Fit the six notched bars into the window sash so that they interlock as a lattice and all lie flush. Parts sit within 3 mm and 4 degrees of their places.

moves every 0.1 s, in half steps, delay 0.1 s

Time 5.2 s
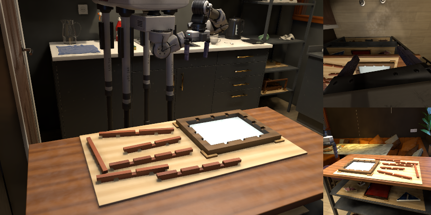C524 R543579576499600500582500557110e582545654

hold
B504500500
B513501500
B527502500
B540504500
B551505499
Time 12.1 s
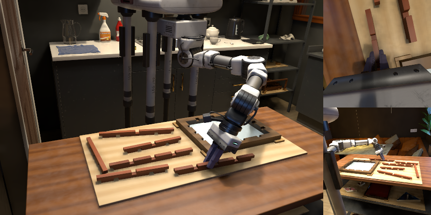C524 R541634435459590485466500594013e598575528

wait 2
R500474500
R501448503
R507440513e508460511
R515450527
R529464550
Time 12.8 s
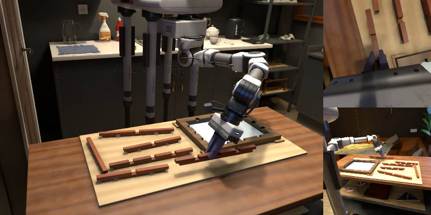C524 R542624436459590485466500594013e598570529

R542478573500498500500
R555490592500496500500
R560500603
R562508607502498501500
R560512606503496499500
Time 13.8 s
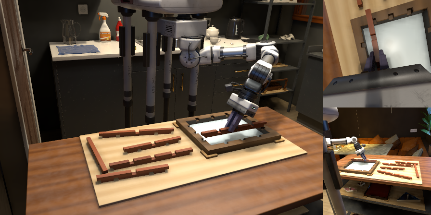C524 R567624478460590483462501592013e625566572

R503502506
hold
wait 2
R500506500500498500500
R499512502
R499518502
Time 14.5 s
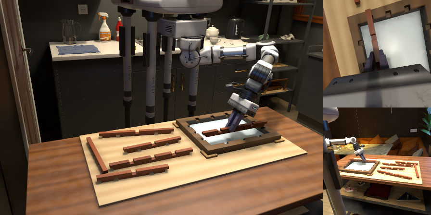C524 R568625481460590483462500592013e625566575

R500520500
R499522497
R498522499
R500522500
R500522500
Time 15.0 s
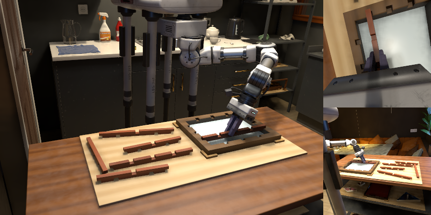C524 R568630481460590483461501592013e626568574

R500518500
R500512500
hold
hold
R500504500502500501515
R500502500
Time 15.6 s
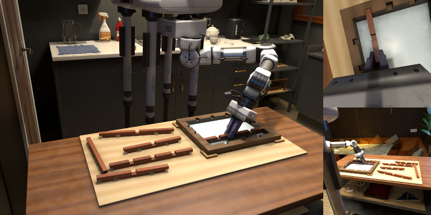C524 R568632481460590483461500592013e626569574

R500500500
hold
hold
hold
hold
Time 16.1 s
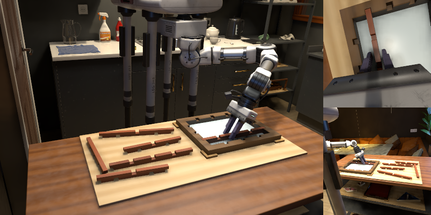C524 R568632481460590483461500592028e626570574

hold
R500480500
R498462499
R488450493e494470494
R472452485e488464480
R444464469e483474456
R418478455e474482431
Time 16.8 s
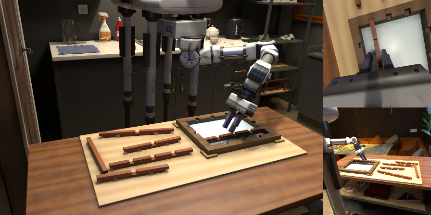C524 R565623480460590483461500592028e624564573

R396492445
R383498438
R378500435499500497500
R376498435
R376500435
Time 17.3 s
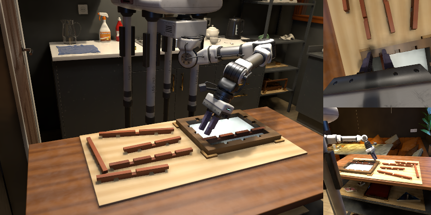C524 R541620467460590484461499592028e613560549

R377502433500502500500
R377508433
R380514436
R390520442
R405522448
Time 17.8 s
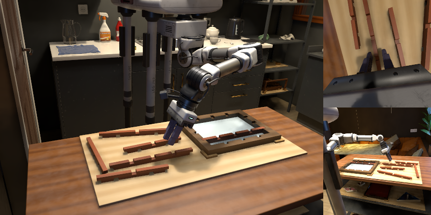C524 R506622448461591485463500593028e589561524

R434520462
R461512476
R483504489
R495502497
hold
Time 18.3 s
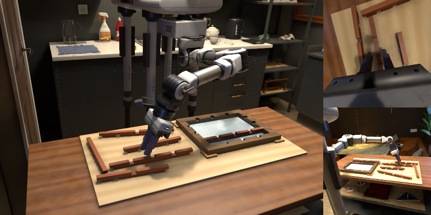C524 R490626440461591484463500593028e574565515

hold
hold
R502514501
R503530499
R503538499
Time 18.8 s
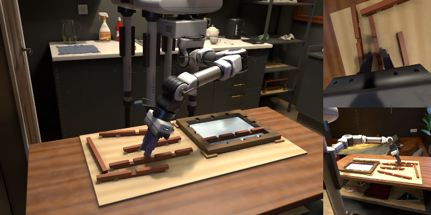C524 R490628440461591484462500593028e575565515

R500532500500500500472
R500522500
R500512500
hold
hold
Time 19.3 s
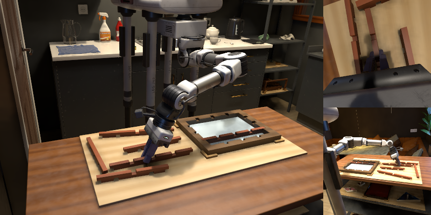C524 R490634440461591484462500593013e575569514

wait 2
R500474500
R501448503
R510440510
R521448520
R541464541
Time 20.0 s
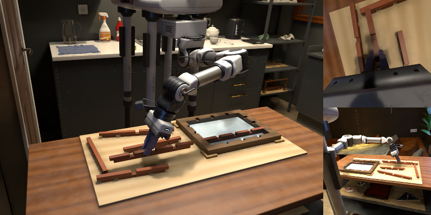C524 R491626441461591484462500593013e576564515

R559478559e568468546
R577490576
R587496586
R591500591
R591502591
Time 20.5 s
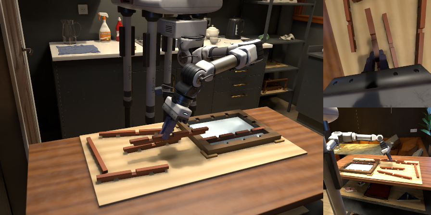C524 R507620457461591483462501593013e595557529

R591502591
R590502590501500498500
R591502591
R591502591
R591506591502500501500
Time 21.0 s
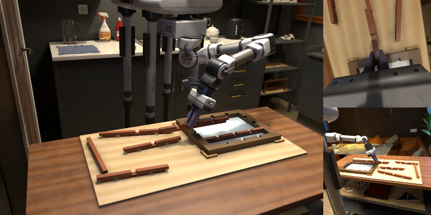C524 R531620481462591483462501592013e615555556

R591512588
R583518582
R571518571e518510601
R550514550e510506574
R532510529e504504543
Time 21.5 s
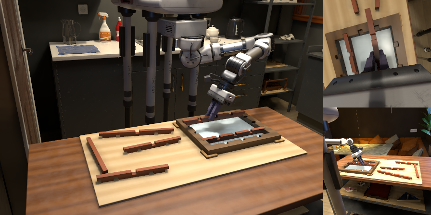C524 R553623502461591484462500592013e626559587

R516506513e501504519
Re500502504
hold
hold
hold
R500506500
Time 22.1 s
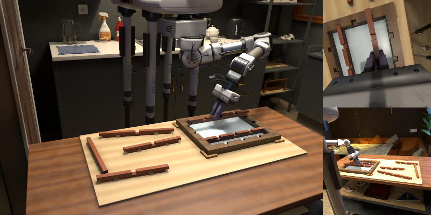C524 R557625506461591484462500592013e626559593

R500512500
R498516499
R498518499
R500522500
R500522500
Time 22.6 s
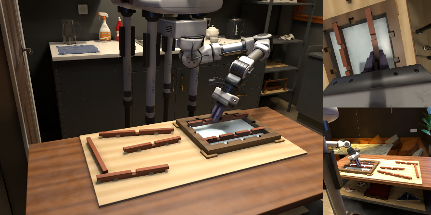C524 R557628506461591484462500592013e627561592

R500520500
R500520500
R500516500
R500510500
hold
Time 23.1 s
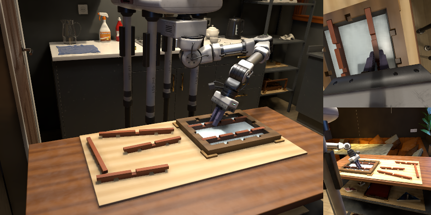C524 R557632506461591484462500592013e627563592

hold
R500504500500498500515
R500502500
R500500500
hold
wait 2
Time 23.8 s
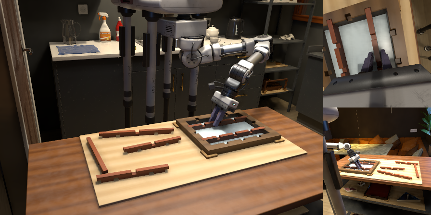C524 R557632506461591484461500592028e627563592

hold
hold
R500480500
R498462499
R489452494
R475454484
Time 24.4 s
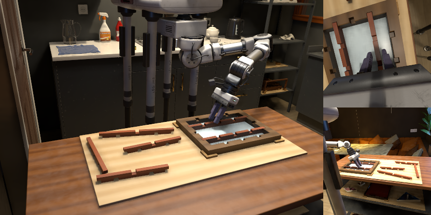C524 R557627506461591483461500592028e627561593

R452466467
R430480453
R412490440
R401496432500498500500
R395500429
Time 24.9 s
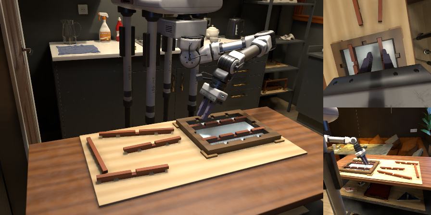C524 R540620495461591484461500592028e623555576

R393500428
R393500428500498500500
R395502429
R395508429498498499500
R397514430
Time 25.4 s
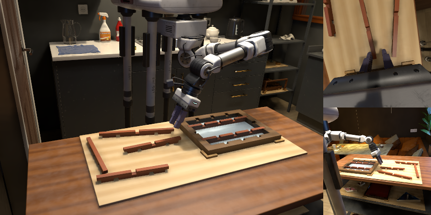C524 R515621478462591484460499591028e607552544

R406518435497498501500
R419522444
R444518460
R466512475500498500500
R486506488
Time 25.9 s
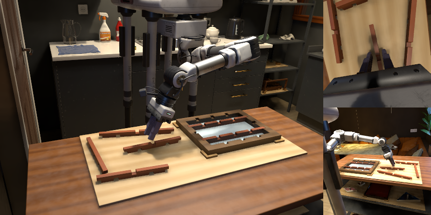C524 R491625463462591483459500591028e587555524

hold
hold
hold
R503514499
R503530499
R502536501
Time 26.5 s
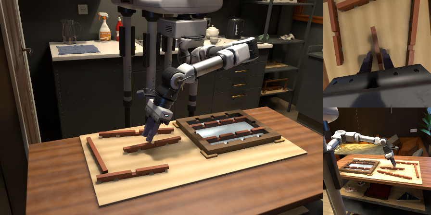C524 R490627462463591482458500591028e585556523

R500534500499500502472
R500522500
R500512500
hold
hold
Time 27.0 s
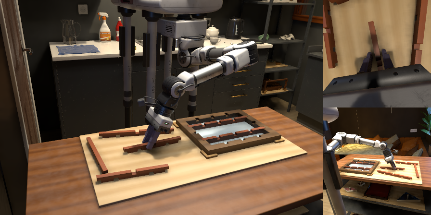C524 R490634462462591482458500591023e586559522

hold
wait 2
R500474500
R502450501
R511442504500494500500
R523450508500484500500
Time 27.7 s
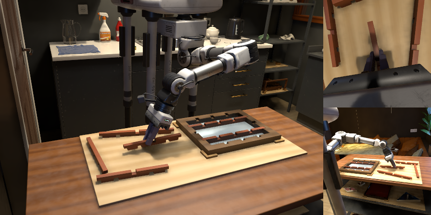C524 R490629462462591482458500591013e586557523

R544464515500470500500e532474533
R566478520501454498500e551490544
R584490526500442500500e560494553
R596498530500434500500e562502557
R602500531500430500500e559514555
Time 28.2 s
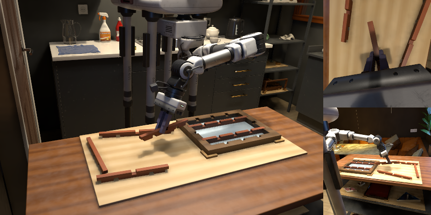C524 R501620465468591473436500576013e596551533

R602502531500430500500e553510557
R603502533500430500500e542494557
R603502536503430499500e542508553
R603506536503430499500e538510551
R600514534500430500500e529500548
